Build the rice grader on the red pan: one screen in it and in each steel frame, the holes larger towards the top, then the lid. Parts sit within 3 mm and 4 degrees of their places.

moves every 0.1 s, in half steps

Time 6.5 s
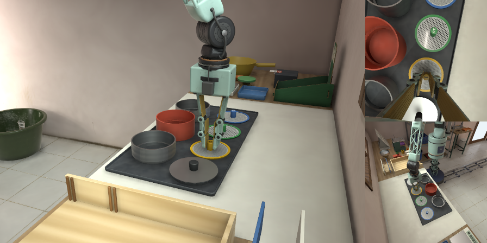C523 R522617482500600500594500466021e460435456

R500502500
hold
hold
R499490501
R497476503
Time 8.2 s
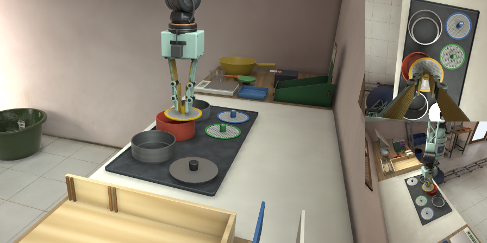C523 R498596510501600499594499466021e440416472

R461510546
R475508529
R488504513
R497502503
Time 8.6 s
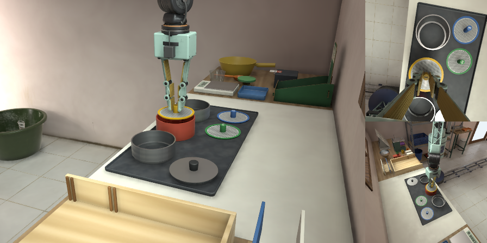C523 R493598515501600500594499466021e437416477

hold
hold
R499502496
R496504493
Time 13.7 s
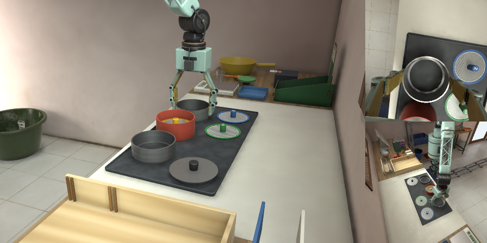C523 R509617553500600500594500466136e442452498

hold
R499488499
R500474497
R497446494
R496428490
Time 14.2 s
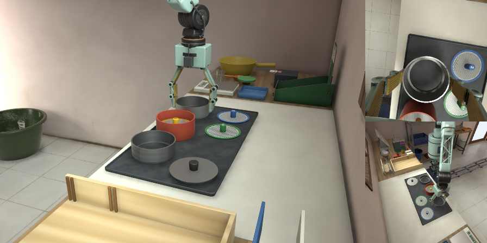C523 R508612553501600501594499466136e441447496

R493416485
R490416476
R485434461
R479454444
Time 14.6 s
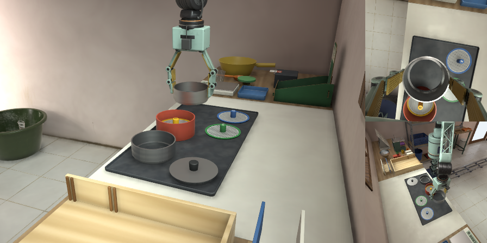C523 R506596548501600501594499466136e437432491

R470478427
R465494416
R463508409
R464516410
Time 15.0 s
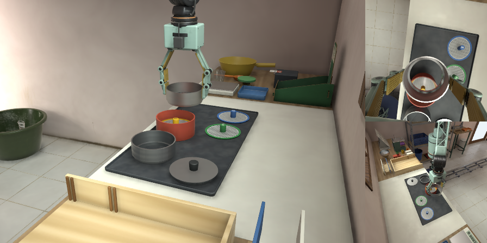C523 R500594531502600501594499466136e436421483

R466520417
R470518427
R478514445
R485510466497500503500
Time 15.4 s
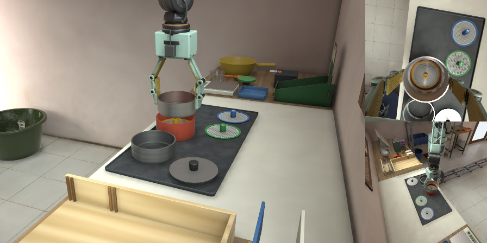C523 R494598516501600501594499466136e437416476

R493504485
R499502496
hold
R500500500
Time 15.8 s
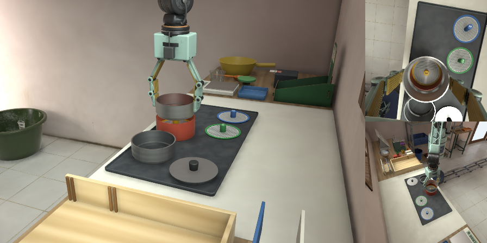C523 R493598514500600500594500466136e438416476

hold
R500506500
R500512500
R500518500
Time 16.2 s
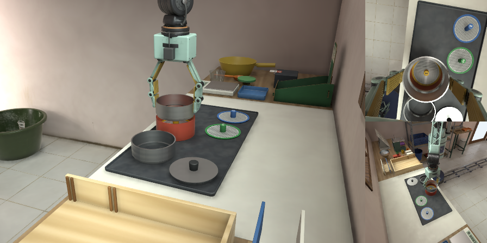C523 R493599514500600500594500466136e438417476

R500516500
R500514500
R500512500
R500510500
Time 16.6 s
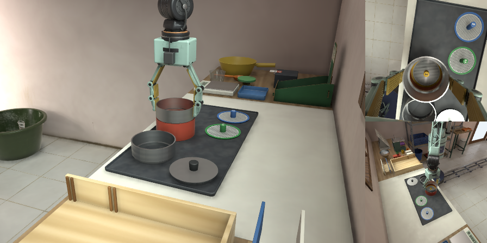C523 R493603514500600500594500466136e439420477

R500508500
hold
hold
R500502500500500500516
R500500500
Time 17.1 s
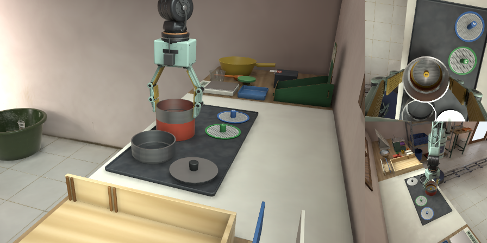C523 R493603514500600500594500466136e440420477

hold
R500496500
R500486500
R500470500
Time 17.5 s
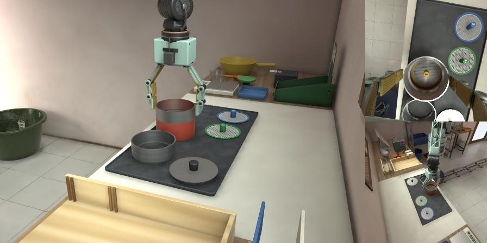C523 R493602514500600500594500466152e439419477

R501448501501500499500
R507432504501500499460
R521432512503500500460
R539446526501500501460
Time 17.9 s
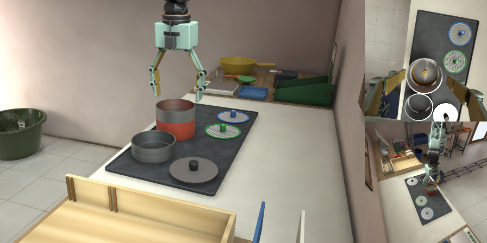C523 R495590515501600502594499466140e435411474

R563470541501500501460
R577488552503500500460
R584502556503500500460
R586510558503500497460
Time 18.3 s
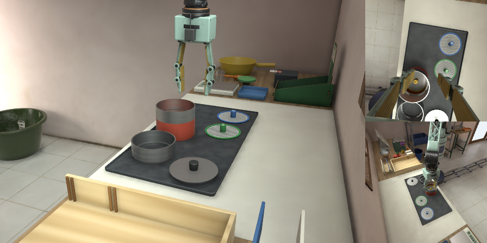C523 R511586526500600503594501466075e439418476

R585520559504500496462
R583530558
R582542556507500496500
R580550555
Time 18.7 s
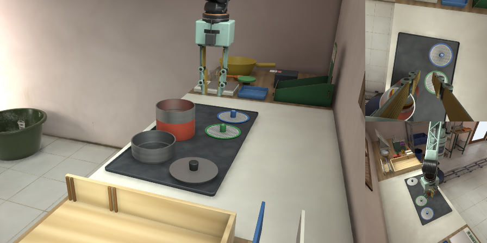C523 R528592538500600504594502466044e447436481

R580552552506500494500
R577554552
R572550550
R566546544
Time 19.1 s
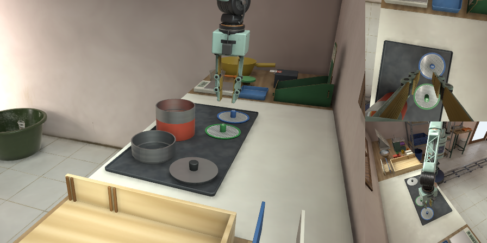C523 R543601548500600505594502466044e454460485

R550536534506500494500
R533526523
R517512511
hold
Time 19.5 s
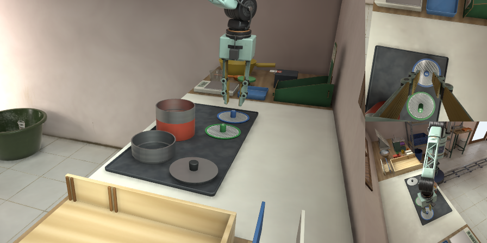C523 R549605552501600506594501466044e457475487

hold
hold
R501524501
R503546500
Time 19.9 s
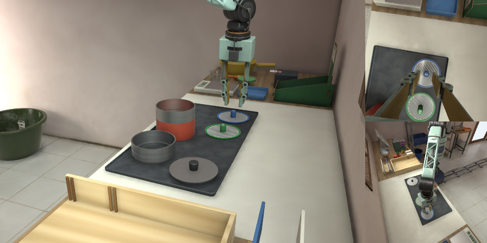C523 R549608552502600507594500466044e457474487

R501560499
R501552499500500500460
R500532500500500497460
R501518501500500497460
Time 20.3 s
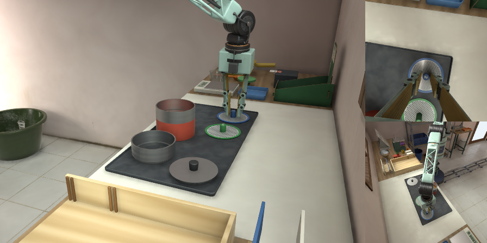C523 R549618552502600506594500466024e458483487

R501500501501500499469
hold
R500502500
hold
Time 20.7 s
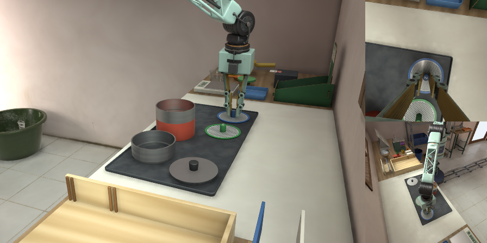C523 R549617552503600507594500466021e458483487

hold
hold
R493488496
R486474489
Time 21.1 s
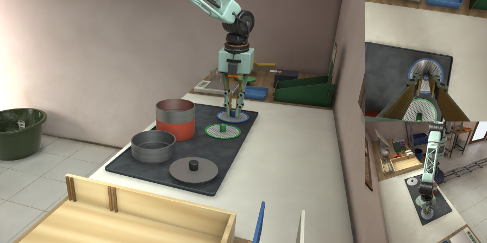C523 R548616552503600507594500466021e458481487

R473448482
R463428475
R454412470
R448406467
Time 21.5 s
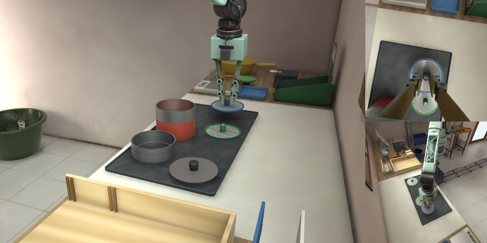C523 R541601546505600508594498466021e454458484

R443412464
R440422461
R431442456
R421466449
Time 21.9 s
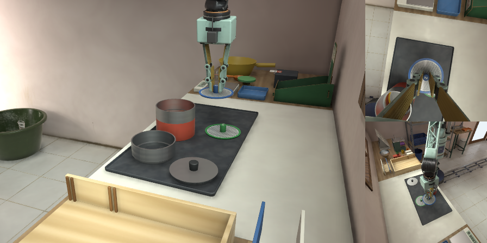C523 R527587538505600508594499466021e447433479

R411486442
R408496439
R407502438
R407504438
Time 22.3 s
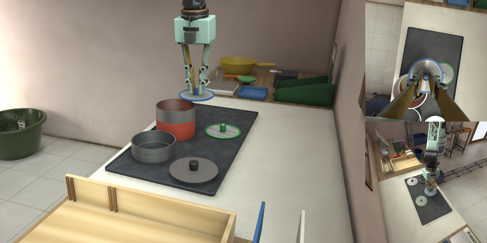C523 R511586527505600509594498466021e439417474

R411508442
R421510449496500504500
R441510463
R463506475
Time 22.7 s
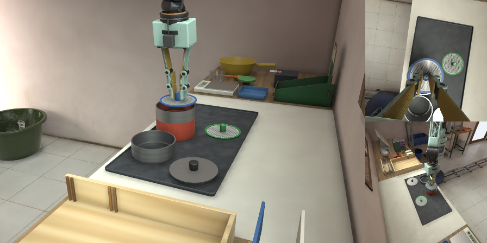C523 R495588516505600508594498466021e434407471

R483504489
hold
hold
hold
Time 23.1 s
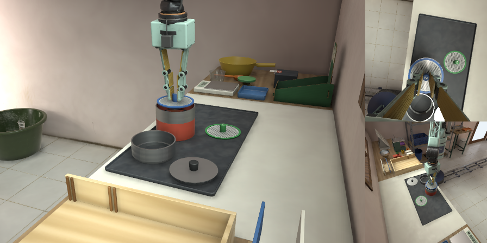C523 R493588514503600507594500466021e434407471

R500508500
R501514499
R501520499
R500522500
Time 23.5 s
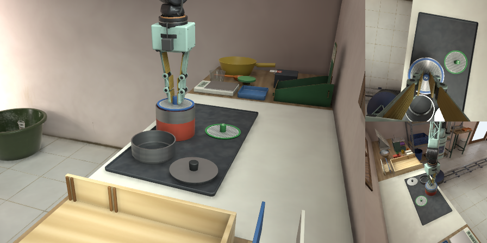C523 R493591514503600507594500466021e435409472

R500532500
R500542500
R500540500
R500530500
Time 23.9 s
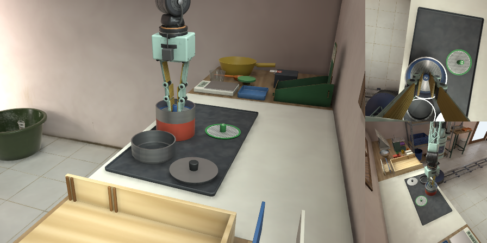C523 R493599514502600506594500466021e438414474

R500518500
R500510500
hold
hold
R500502500500500500517
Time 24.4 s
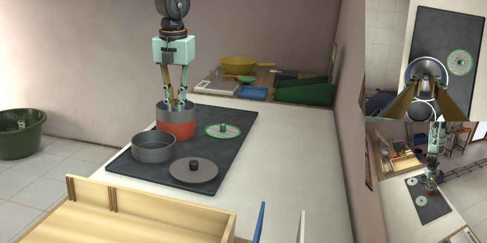C523 R493601514503600507594500466021e439416474

hold
R501500501
R500496500
R499486499
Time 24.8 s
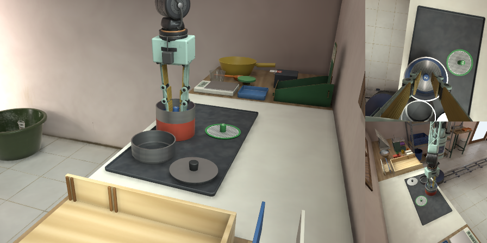C523 R493600514503600507594500466038e439416474

R497474494
R497452489499500501500
R494436480497500503540
R487438465496500501540
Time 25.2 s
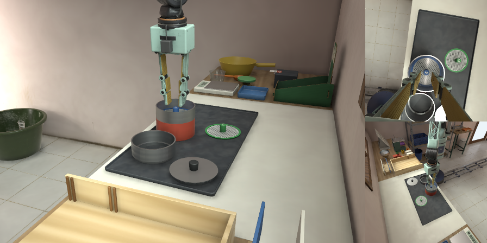C523 R492590511502600506594500466038e436409471

R479452449496500501540
R472480431496500501540
R467502421494500503540
R467528421494500503540
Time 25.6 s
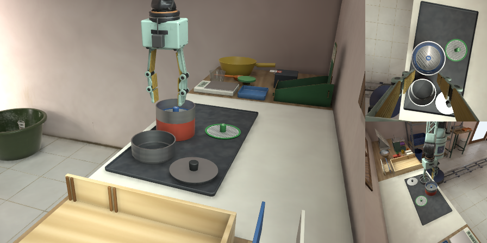C523 R487587497502600504594499466087e433401464

R470546424494500503540
R470560427494500503540
R472564431494500503540
R475560437496500501536
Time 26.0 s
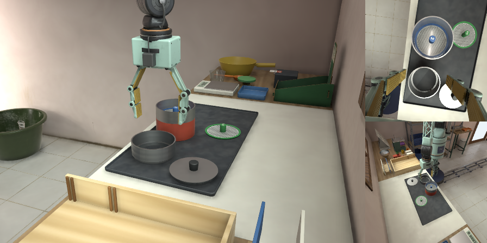C523 R481597484501600502594499466137e438404460

R476556444
R484542459
R488526472
R494512489
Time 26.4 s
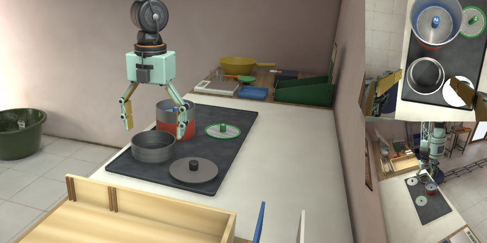C523 R478607474501600501594499466159e444410457

hold
R500500500499500501500
hold
hold
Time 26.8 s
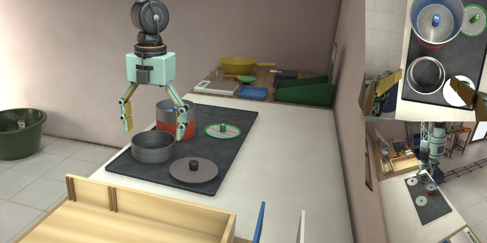C523 R478607474500600500594500466159e444410458

R500520500
R500540500
R500552500
R500544500500500500462
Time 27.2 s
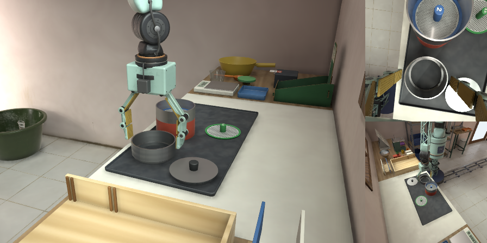C523 R477615474500600500594500466159e447416459

R501528501
R500516500
hold
hold
